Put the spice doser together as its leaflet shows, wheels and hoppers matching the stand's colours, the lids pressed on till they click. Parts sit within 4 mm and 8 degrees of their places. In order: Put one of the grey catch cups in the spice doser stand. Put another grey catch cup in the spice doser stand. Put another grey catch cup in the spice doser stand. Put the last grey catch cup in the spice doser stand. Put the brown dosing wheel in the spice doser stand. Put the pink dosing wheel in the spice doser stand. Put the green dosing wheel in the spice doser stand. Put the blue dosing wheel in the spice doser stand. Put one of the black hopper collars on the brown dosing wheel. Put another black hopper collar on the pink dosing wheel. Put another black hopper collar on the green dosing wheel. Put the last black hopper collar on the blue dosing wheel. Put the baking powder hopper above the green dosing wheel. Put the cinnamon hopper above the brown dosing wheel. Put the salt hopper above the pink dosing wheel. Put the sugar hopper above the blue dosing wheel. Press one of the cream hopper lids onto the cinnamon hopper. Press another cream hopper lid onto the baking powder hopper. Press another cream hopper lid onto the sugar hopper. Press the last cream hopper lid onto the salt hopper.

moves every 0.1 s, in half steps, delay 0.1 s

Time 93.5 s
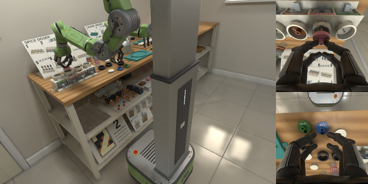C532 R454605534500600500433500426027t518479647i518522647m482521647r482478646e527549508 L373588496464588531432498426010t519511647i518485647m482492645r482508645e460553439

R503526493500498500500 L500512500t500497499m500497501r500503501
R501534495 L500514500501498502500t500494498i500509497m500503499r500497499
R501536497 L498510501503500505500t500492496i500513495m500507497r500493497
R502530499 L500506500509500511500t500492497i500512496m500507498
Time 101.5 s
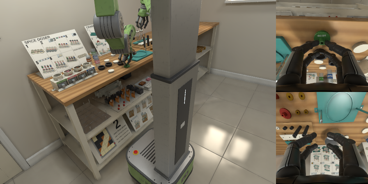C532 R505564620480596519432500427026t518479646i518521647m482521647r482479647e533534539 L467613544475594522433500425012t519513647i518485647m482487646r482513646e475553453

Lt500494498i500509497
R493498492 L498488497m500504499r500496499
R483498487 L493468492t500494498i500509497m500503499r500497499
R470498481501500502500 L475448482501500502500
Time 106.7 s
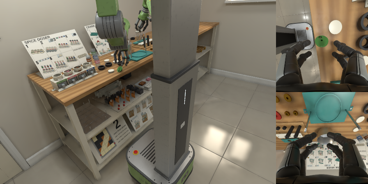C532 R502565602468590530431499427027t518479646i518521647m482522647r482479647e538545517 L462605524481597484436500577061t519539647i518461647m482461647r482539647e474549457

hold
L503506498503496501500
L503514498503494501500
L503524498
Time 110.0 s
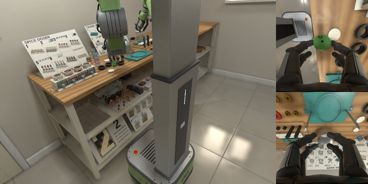C532 R503565603468590530431500427027t518479646i518521647m482522647r482479647e538545517 L453601517503600502431500572041t518529648i518472647m482461647r482539647e471552442

L427496444553490448500
L429502447554490449500
L428508445555490451500
L426512442556490453500
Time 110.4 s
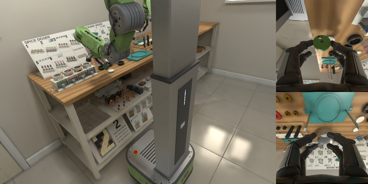C532 R502565602468590530431500427027t518479646i518521647m482522647r482479647e538545517 L439599506537584539426501567040t518527648i518471647m482461647r482539647e473555432

L427518444550490459500
L432524449539492467500
L455530464524496481500
L476532479511498491500
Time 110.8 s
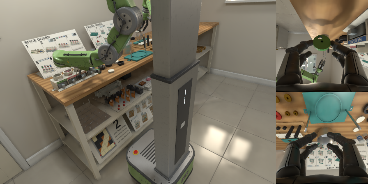C532 R502565602468590530431500427027t518479646i518521647m482522647r482479647e538545517 L424601496554552566422501563040t518527648i518471647m482461647r482539647e464556434

L495522491
hold
hold
hold
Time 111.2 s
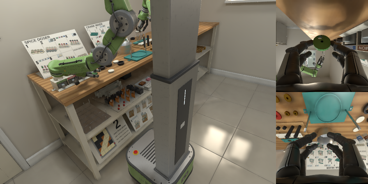C532 R502565602468590530431500427027t518479646i518521647m482522647r482479647e538545517 L421606493555546569422501562040t518527648i518471647m482461647r482539647e459557435

L502512499
L500522500
L500524500
L499520498499500503500
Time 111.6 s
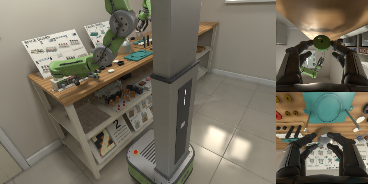C532 R502565602468590530431500427027t518479646i518521647m482522647r482479647e538545517 L421608493555546569422501562040t518527648i518471647m482461647r482539647e459558435

L499514494494498506500
L497510490487498510500
L497508490481500516500t501498498i500505499
L497508495478500518500t502499498i500506499
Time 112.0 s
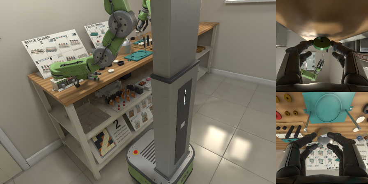C532 R502565602468590530431500427027t518479646i518521647m482522647r482479647e538545517 L421612493553551568421501562040t518527648i518471647m482461647r482539647e460559435

L498508497478500518500
L501506497481500516500t502497498
L502502499489500509500t501494498i500506499
Lt499492498
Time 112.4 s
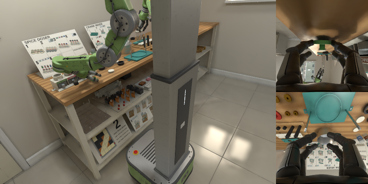C532 R502565602468590530431500427027t518479646i518521647m482522647r482479647e538545517 L420614492546566559421500562041t520529646i518472647m482461647r482539647e464559434

hold
hold
Lt499499501i500502500
Lt501500500i500501500
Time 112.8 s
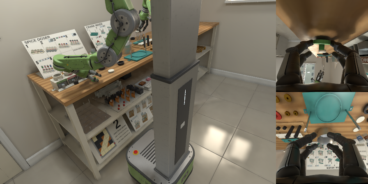C532 R502565602468590530431500427027t518479646i518521647m482522647r482479647e538545517 L420614492546568558421501562040t519527646i518471647m482461647r482539647e464559434

Lt501501500i500501500
Lt501501499i500499500m500498500r500502500
Lt500502500m500497500r500503500
Lt500502500i500497500m500496500r500504500
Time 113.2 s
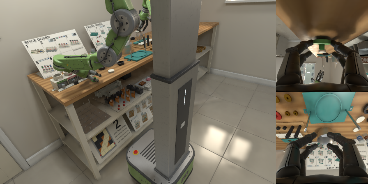C532 R502565602468590530431500427027t518479646i518521647m482522647r482479647e538545517 L420614492546568558421501562043t520529646i518470648m482461647r482539647e464559434

Lt500502500
Lt500505500i500494499m500499500r500501500
Lt499505500m500502500r500498500
Lt499504500m500504500r500496500
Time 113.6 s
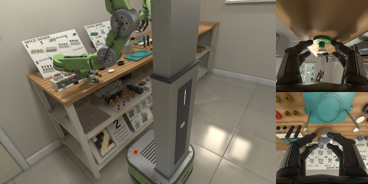C532 R502565602468590530431500427027t518479646i518521647m482522647r482479647e538545517 L420614492546568558421501562049t520532646i518467647m482458647r482542647e464559434

L502500499499500503500m500505500r500495500
L503498501489500509500t500502501m500504500r500496500
L504496502480500517500r500497500
R502498499 L505496504475500520500
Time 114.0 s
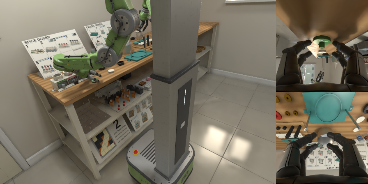C532 R502565602468590530431500427027t518479646i518521647m482522647r482479647e538545517 L420614492544570556421500562056t519536646i518464647m482462647r482538647e465559434

L507496503475500520500m500501500
L507496503475502520500
L505496504476502522500
L505498504474500523500
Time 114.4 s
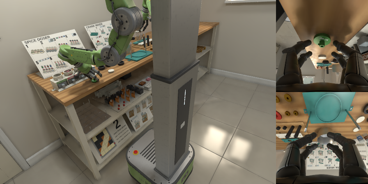C532 R502565602468590530431500427027t518479646i518521647m482522647r482479647e538545518 L420614492533585542421500562057t519537647i518464647m482463647r482537647e469558434

L504496502475500520500
L503496501484500512500
hold
hold
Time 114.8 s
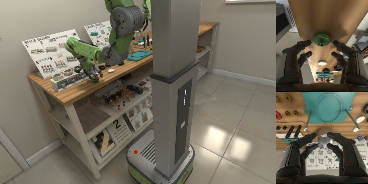C532 R502565602468590530431500427027t518479646i518521647m482522647r482479647e538545518 L421614493522594527422500562057t519537647i518464647m482463647r482537647e471558433

hold
L503500498t500494500i500506500m500506500r500494500
L506500499t500488500i500511500m500511500r500489500
Lt500487500i500512500m500512500r500488500
Lt500498499i500502499m500502499r500498499
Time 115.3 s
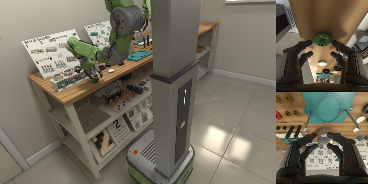C532 R502565602468590530431500427027t518479646i518521647m482522647r482479647e538545518 L421614493522594527422500562048t519532647i518468647m482468647r482532647e472558433

L502498499t500494498i500508498m500508498r500492498
Lt500496500i500502500m500503500r500497500
Li500504501m500504501r500496501
Lt500501501i500500501m500500501r500500501
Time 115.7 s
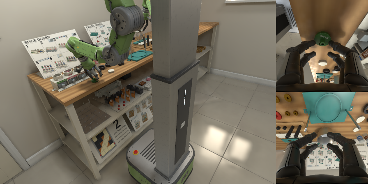C532 R502565602468590530431500427027t518479646i518521647m482522647r482479647e538545518 L421614493522594527422500562031t519523646i518476646m482476646r482524646e472558433

Lt500496498i500508498m500507498r500492498
Lt500495500i500504500m500505500r500495500
Lt500489500i500509500m500509500r500491500
Lt500499500i500502500m500500501r500500501
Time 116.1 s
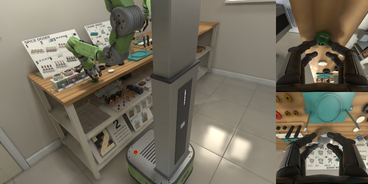C532 R502565602468590530431500427027t518479646i518521647m482522647r482479647e538545518 L421614493522594527422500562027t519521647i518478647m482481646r482519646e472558433

Lt500496498i500509497m500504498r500495498
Lt500493496i500515494m500508496r500491496
R498498497 L499496498t500491496i500516494m500510495r500489495
R487498494 L498476497503498501500i500515494r500493497
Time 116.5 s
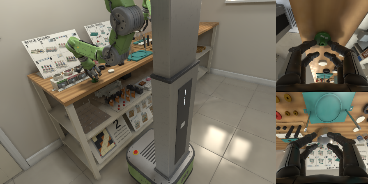C532 R502565602468590530431500427027t518479646i518521647m482522647r482479647e538545518 L421614493522594527422500562027t519521647i518478647m482488644r482511644e472558433

R472498491 L492454495503496501500m500503499
R452498487 L473432493503484498500
R436498482 L446422488504470495500
R422498479 L419420481509448495500
